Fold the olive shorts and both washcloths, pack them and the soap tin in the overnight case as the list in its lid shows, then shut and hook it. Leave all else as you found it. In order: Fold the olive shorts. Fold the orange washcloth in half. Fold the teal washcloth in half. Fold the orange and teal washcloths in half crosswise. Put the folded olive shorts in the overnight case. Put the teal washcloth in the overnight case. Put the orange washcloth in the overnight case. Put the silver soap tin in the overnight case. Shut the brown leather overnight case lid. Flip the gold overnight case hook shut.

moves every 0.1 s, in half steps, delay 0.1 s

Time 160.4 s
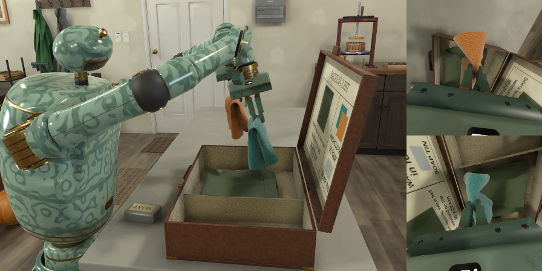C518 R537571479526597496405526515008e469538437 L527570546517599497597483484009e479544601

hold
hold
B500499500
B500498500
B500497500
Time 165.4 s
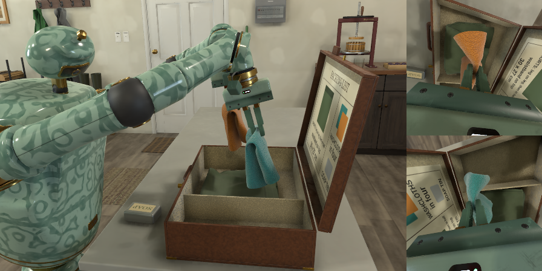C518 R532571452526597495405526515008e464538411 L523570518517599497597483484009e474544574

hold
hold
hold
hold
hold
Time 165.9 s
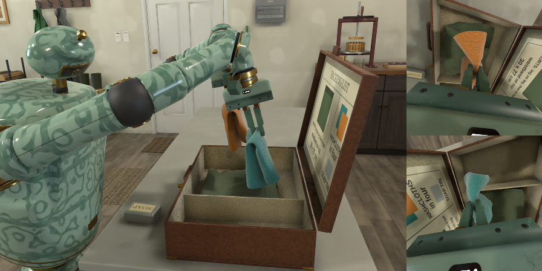C518 R532571452526597495405526515008e464538411 L523570518517599497597483484009e474544574

hold
R504504495500500497500
R512512489500500493500
R519522481499502491500
R523528478499502488500
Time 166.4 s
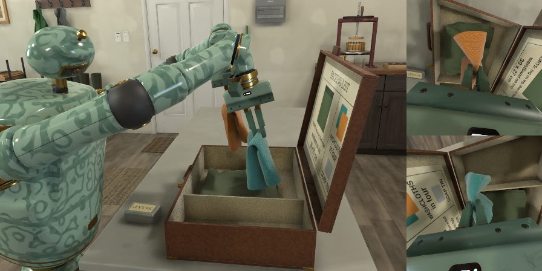C518 R534573450529596495405529515008e465540408 L523570518517598497597483484009e474544574

R527528476499500486500
R527528476499500486500
R527528476498500487500
R526530478498500487500
R525528477498500487500
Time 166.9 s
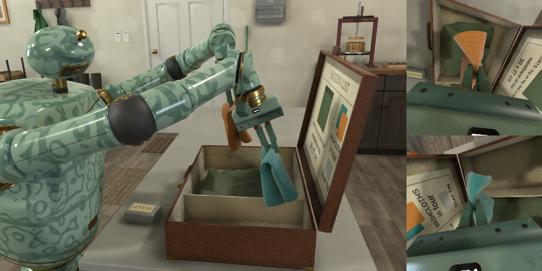C518 R542582444539592493409540514008e466547401 L523570518517599497597483484009e474544574

R527528476499500486500
R525530477499500486500
R523532481499500488500
R519534486499502491500
R514538492500502493500
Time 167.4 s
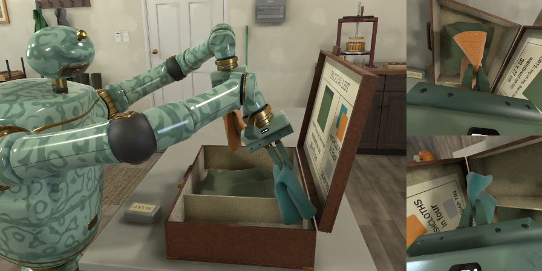C518 R549591437548587492414549514008e466554397 L523570518517599497597483484009e474544574

R510542497501500494500
R509542499
R506542498499500496500
R500540500e500516493
R487538502e498510487
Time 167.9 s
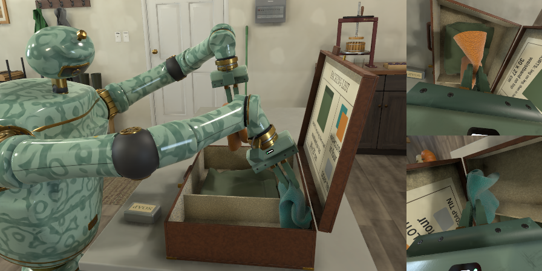C518 R552603437551585492416552514008e467560395 L523570518517599497597483484009e474544574

R474532504500500500500
R466530505501500502500
R464530504501500504500
R464532504
R465530506500500503500
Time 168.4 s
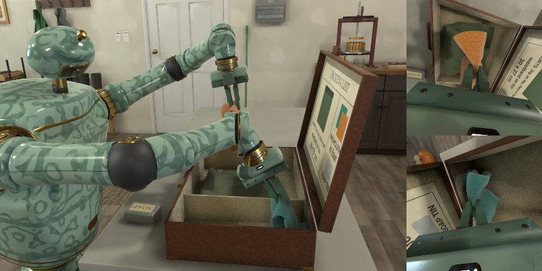C518 R544612438550586492415551514008e466563390 L523570518517599497597483484009e474544574

R465530506501500504500
R464532504501500504500
R464534504501500504500
R465534506502500506500
R465532506502500506500
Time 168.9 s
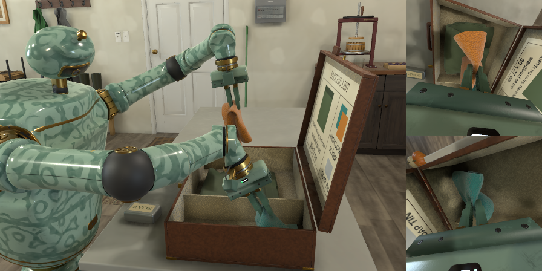C518 R535621439547588492413548514008e465566386 L523570518517599497597483484009e474544574

R465532506502500506500
R468530504500500507500
R474526504
R479518505501500504500
R485512503
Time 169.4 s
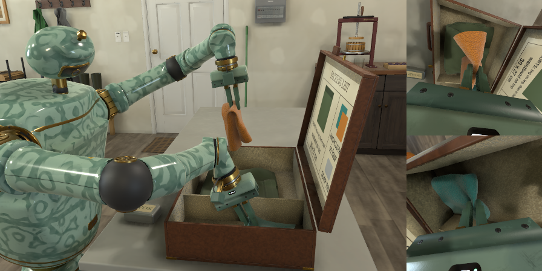C518 R527629441543590493411544514008e464569385 L523570518517599497597483484009e474544574

R491506501
hold
R497498500
hold
R497498500500500500536
R496496501
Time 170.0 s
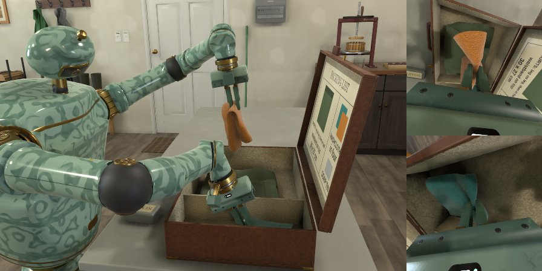C518 R525631441542590493411543514014e464569384 L523570518517599497597483484009e474544574

R493492500
R487484502501500504500
R478476504501500509500
R471464504501500512500
R468454504502500516500
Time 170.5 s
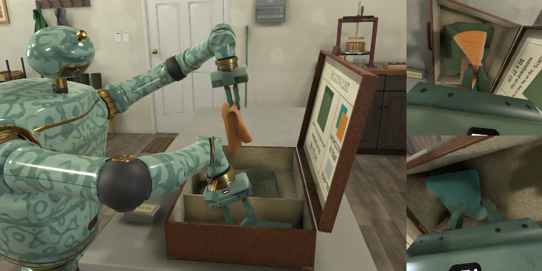C518 R522627441538592494409539515044e463565383 L523570518517599497597483484009e474544574

R477444499503500520500
R489440498503500520500
R496438498504500522500
R498436497504500522500
R499440496503500520500
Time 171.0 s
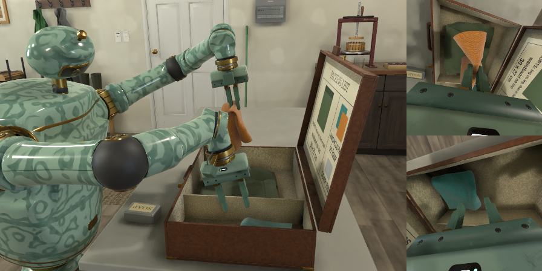C518 R518611441521598497404521516044e463555385 L523570518517599497597483484009e474544574

R498450497502500516500
R499462498501500512500
R499474498500500507500
R499486498501500504500
hold
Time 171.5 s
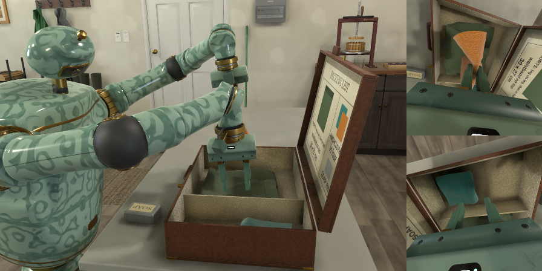C518 R518601441509600499402509516044e463550389 L523570518517599497597483484009e474544574

hold
hold
R488500501498494501540 L497498490
R474500502498486501540 L498498477499500498500
R461498501500478503536 L498498464499500496500
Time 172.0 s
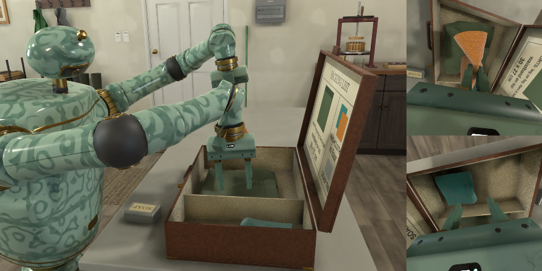C518 R515601441508600499401508511084e463550387 L523570516517598497597482484009e475543572

R450496502500472503500 L497500455499498496500
R446496505500470503500 L496500451499498496500
R445496506499470506500 L496498451498500494500
R445498506499470506500 L497498452498500494500
R445498506499470506500 L500500453499500496500
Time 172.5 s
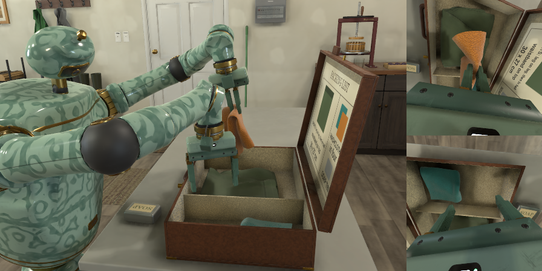C518 R501600442505600500402505483092e460550381 L522570503522598497596478485009e479543564

R445498503499470506500 L502500452499500496500
R445496503499470506500 L505500452498500494500
R445496506499470506500 L507502452497500492500
R446498507498470504500 L511502455497500492500
R447502512500470503500 L514504455500500493500
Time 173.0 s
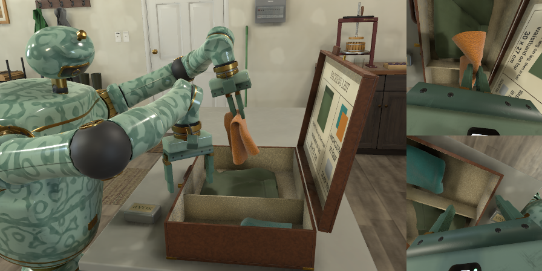C518 R487600443501600500410501456092e458550377 L524571490526596495595474485009e482543554

R450504519500472503500 L516504454500500493500
R451508528500470503500 L516504454499500491500
R454510536500470503500 L517504455497500492500
R455512540501470502500 L517506455497500492500
R455512543500470500500 L517506455499500491500
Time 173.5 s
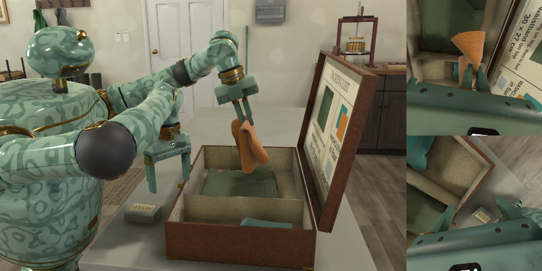C518 R474602452500600500426500432092e460551381 L529572478531595495594468485009e485544543

R453512541500470500500 L516504454499500491500
R453512541500470500500 L517504455499500491500
R456514542501470502500 L517504455499500491500
R456514542501470502500 L517504455500500493500
R456512542500470500500 L517504455499500491500
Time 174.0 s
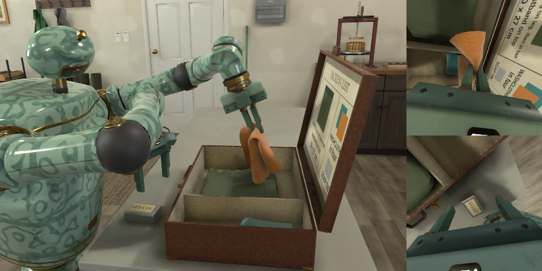C518 R462606463500600500448500414092e465553391 L534574465537593494592462485009e485545531

R455512540502470499500 L516504454499500491500
R460512537502472499500 L517504455497500492500
R466510532500478500500 L517504455499500491500
R473506524501484502500 L517502455499500491500
R480504517501488502500 L517502455499500491500
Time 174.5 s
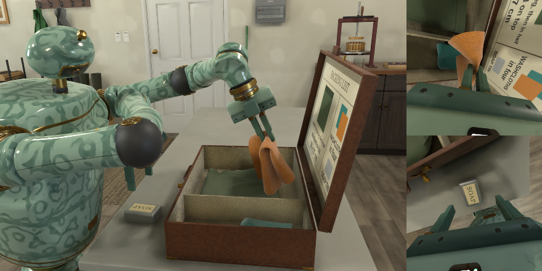C518 R452609472500600500470500405092e468556402 L539576453543590493589456486009e484547518

R489502508 L517504453499500491500
R497500502500498500500 L516504454499500491500
L515504459
L512502466498500494500
L510500473498500494500
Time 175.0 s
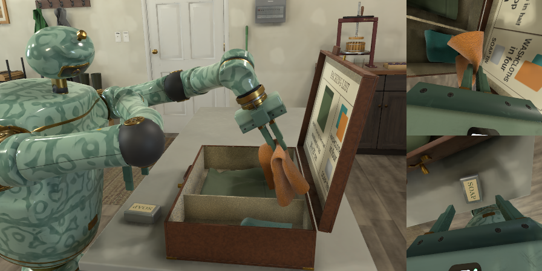C518 R451609473500600500472500404092e468556403 L544577442548588493587452487009e480549504

L506498481
hold
L500498497500500497500
hold
hold
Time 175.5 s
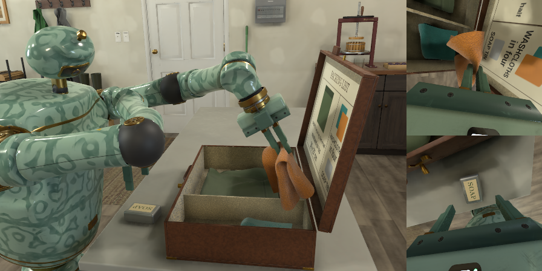C518 R451609473500600500472500404092e468556403 L545577439549587493586450487009e478549501

L498498501499502498500
hold
hold
L502508499
L505518496500500497500
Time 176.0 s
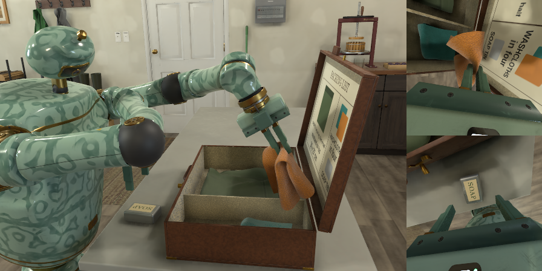C518 R451609473500600500472500404092e468556403 L545578439549587492585450486009e479550502

L510530497499500496500
L513538498499500496500
L515540497499500496500
L514542495498500494500
L514542495498500494500
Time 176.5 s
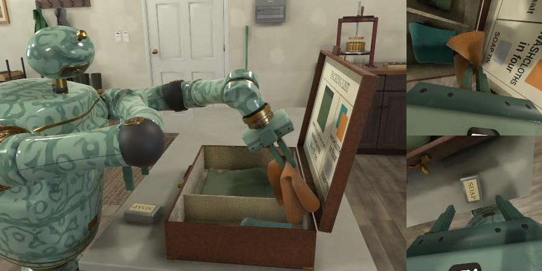C518 R451609473500600500472500404092e468556403 L549589438553585491584447487009e481556502

L513540498499500496500e503516498
L508540497499500496500e504510502
L500538497499500496500
L487536502
L475532506501500502500
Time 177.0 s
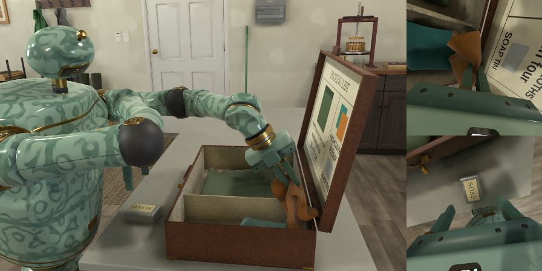C518 R451609473500600500472500404092e468556403 L550600438555583491582444487009e482561504

L468532506
L466530505500500503500
L465530506500502503500
L465532506501500504500
L465532506501500504500
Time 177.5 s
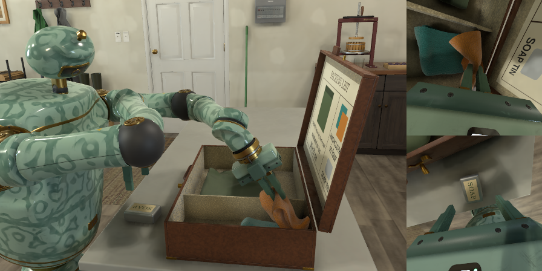C518 R451609473500600500472500404092e468556403 L541609439553584491583446487009e485564511

L466532505501500504500
L466532505501500504500
L465532506501500504500
L465532506501500504500
L466532505502500506500
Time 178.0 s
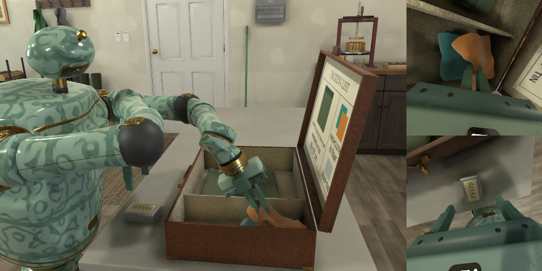C518 R451609473500600500472500404092e468556403 L532618441550586492585449487009e486568515

L469530505
L474524504501500504500
L478518504
L484512502501500504500
L491506501
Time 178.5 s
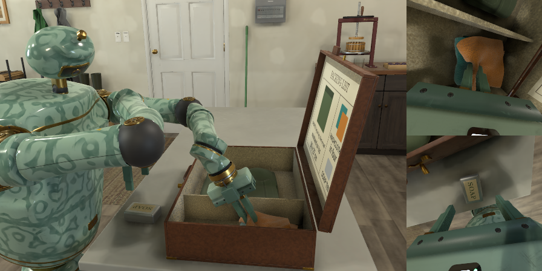C518 R451609473500600500472500404092e468556403 L526624442547588493587453486009e487571516

hold
hold
hold
L496500501499500498500
L488502501499500496500
L487504502
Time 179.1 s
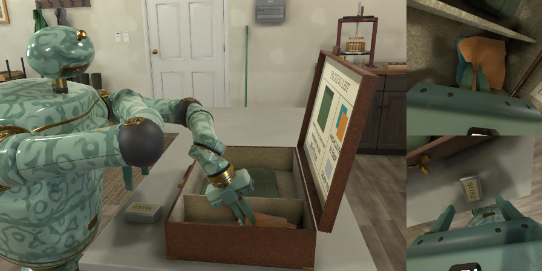C518 R451609473500600500472500404092e468556403 L525625442548587492586451487009e487572517

L488502501500500497500
L491502501
hold
hold
hold
R498508501 L497496500499500498535
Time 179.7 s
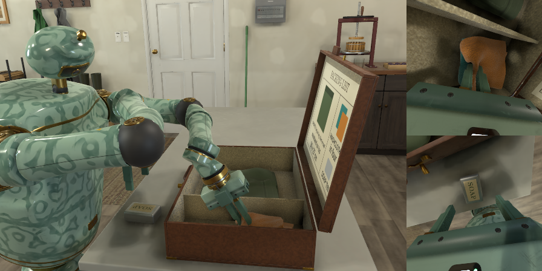C518 R451609473500600500472500404092e468556403 L523625442549587492586450486009e487572518

R500518503 L493492500500500500500
R501526504500502500500 L488486504501500504500
R501534504500504500500 L484478505501500512500
R502536506e505538504 L478470507503500518500
R504538505502502499500 L476460508504500519500
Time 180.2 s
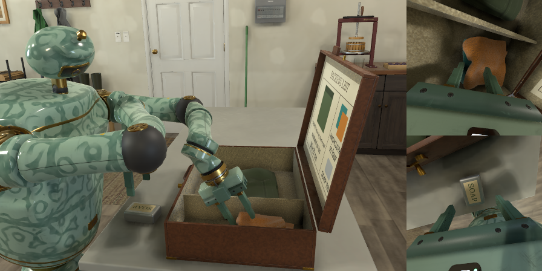C518 R451616474500600500471500404092e469563405 L520622443544589493588455486044e487569518

R502538503502502499500 L485454506504500519500
R500538503500502500500 L495452506503500518500
R500536503 L502452506502500516500
R498536501 L508450507502500516500
R500538500 L508450507505500516500
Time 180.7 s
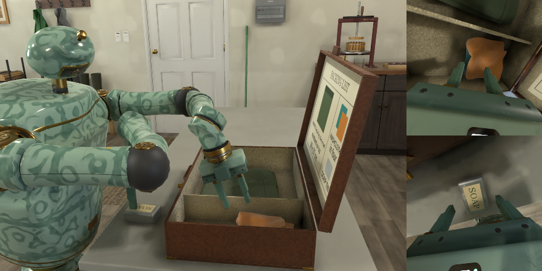C518 R452627475500600500470500405092e469572405 L518610445529596495594471485044e487560518

R500538500 L508450507503500515500
R498532501 L506454505502500513500
R498528501 L506460505501498512500
R497522500 L505470504501498509500
R499514498 L502478503502500506500
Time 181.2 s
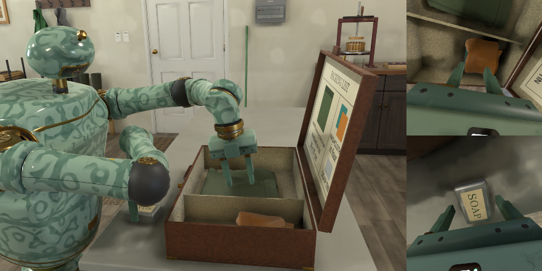C518 R452636475500600500470500405092e469579405 L520598446516599497598484485044e484553514

hold
R498502501 L500496500
hold
hold
R500498500500500500491
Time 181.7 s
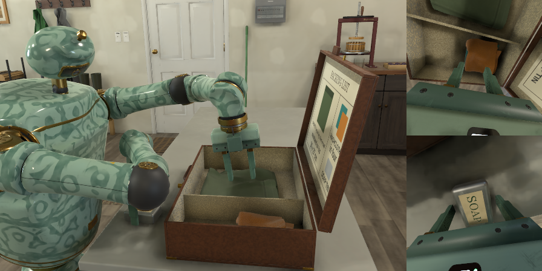C518 R452638475500600500470500405092e469580405 L520596446514599498598486484044e484552513

hold
R500498500500500500491
R500500500500500500491
R499500498500500500491
R497500500500500500491
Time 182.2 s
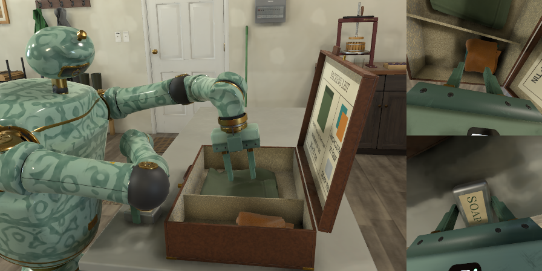C518 R452638475500600500470500405069e469580405 L520596446514599498598486484044e484552513

R498498501500500500491
hold
R500498500502500499491
hold
hold
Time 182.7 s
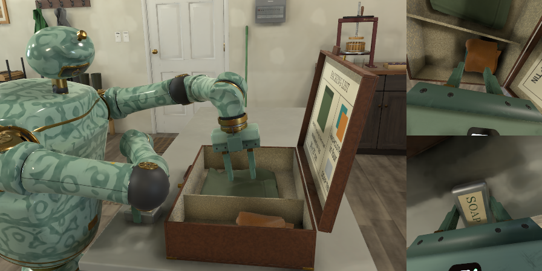C518 R452638475500600501470500405065e469580404 L520596446514599498598486484044e484552513

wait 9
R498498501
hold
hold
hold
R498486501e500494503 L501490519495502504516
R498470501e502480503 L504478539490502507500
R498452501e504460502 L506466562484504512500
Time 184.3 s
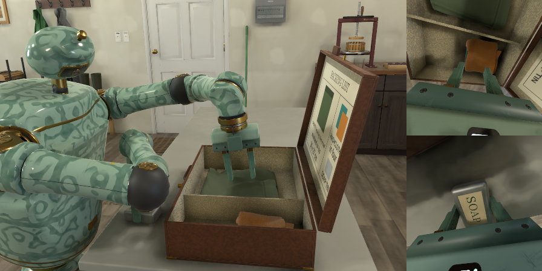C518 R452636475500600501470501405065e469578405 L521594449512599495598487484059e485552518

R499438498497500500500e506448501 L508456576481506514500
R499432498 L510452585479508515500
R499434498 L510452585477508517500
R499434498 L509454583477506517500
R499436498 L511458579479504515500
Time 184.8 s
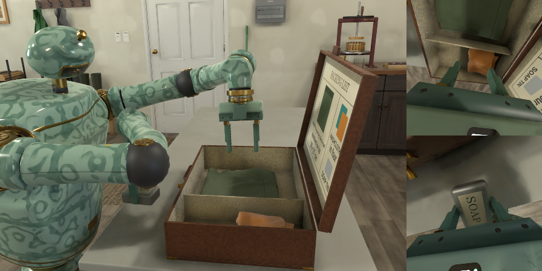C518 R452619475500600500470500405065e469563405 L523583470499597476598496479060e487552543

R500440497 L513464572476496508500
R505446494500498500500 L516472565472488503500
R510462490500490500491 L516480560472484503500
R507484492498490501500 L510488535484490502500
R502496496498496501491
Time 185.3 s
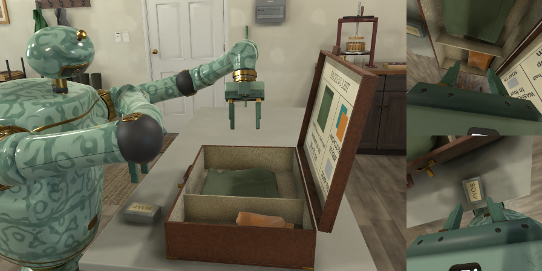C518 R453606473500600500474500404047e468554402 L527575488497588453599497487060e483556561

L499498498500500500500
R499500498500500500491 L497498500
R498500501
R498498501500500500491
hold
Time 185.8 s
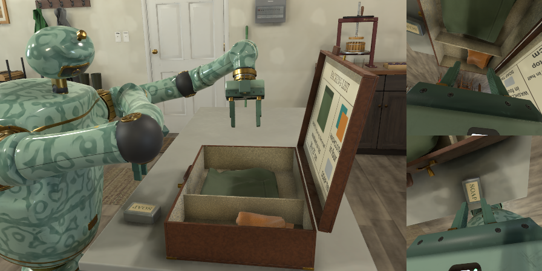C518 R453606473500600500475500403020e468554403 L527575488497588453599497487060e483557561

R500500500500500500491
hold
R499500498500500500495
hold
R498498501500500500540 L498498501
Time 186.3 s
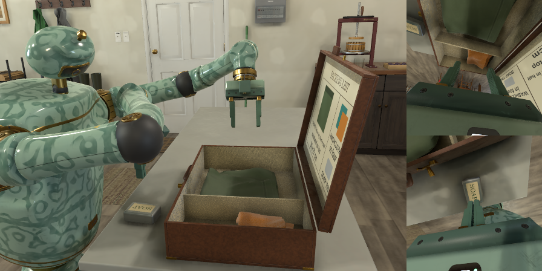C518 R453606473500600500475500403002e468554402 L527575488497588453599497487060e483557561

R497508502500500500540 L503496510494498499500
R497520502500502500540 L507492522490494500500
R495534504500502500540 L510486537483490500500
R494544505502502499534 L514482547476486500500
R494550505502504499500 L516482553473486500500
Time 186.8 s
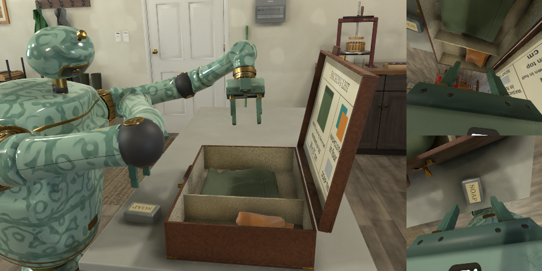C518 R453611473500600500474500404090e469559403 L529572494500583444600496493060e481561569

R495552506500504500500 L517480557473486500500
R495552504500502500500 L516478555473486500500
R497552502500502500500 L517480557473484500500
R498550501e500550500 L519480556474484502500
R498550501 L519480556474486502500
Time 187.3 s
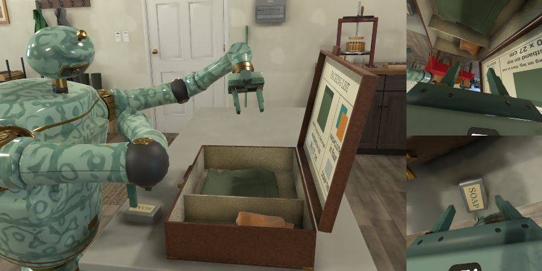C518 R452626475500600500471500404090e469571405 L534567509509566426600496508060e474568581

R498548501 L517480557473486500500
R498542501 L517478557473484500500
R497530500502500499500 L517478557473484500500
R499520498 L517480557473486500500
R499512498 L517478557473486500500
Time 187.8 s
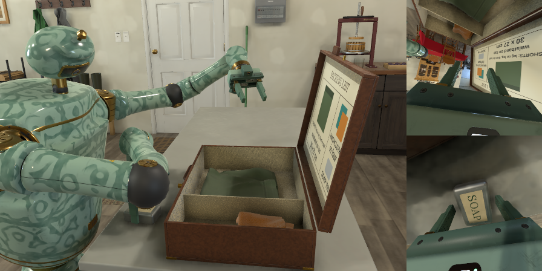C518 R452637475500600500471500404090e469580404 L539562525520546413597501523060e467573589

R500504500 L518478559473484500500
L518478559473484500500
L519478560473484500500
L518478559473486500500
L518478559473486500500
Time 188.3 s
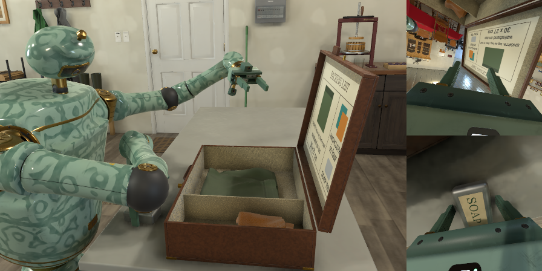C518 R452638475500600500471500404090e468580404 L544556541533522408593508535060e461577594

L516480555476486500500
L514482549480486500500
L512486536484490499500
L509490526488494501500
L503494515493496500500
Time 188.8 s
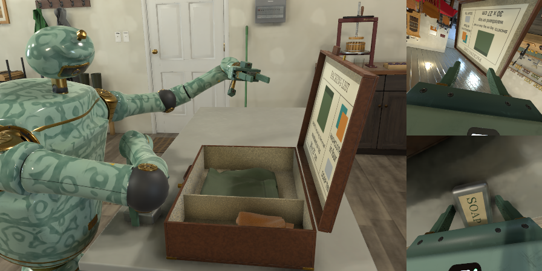C518 R452638475500600500471500404090e468580404 L548551554542505409589516542060e459579595

hold
hold
L499498498
R500500500500500500460
R498500501500500500460
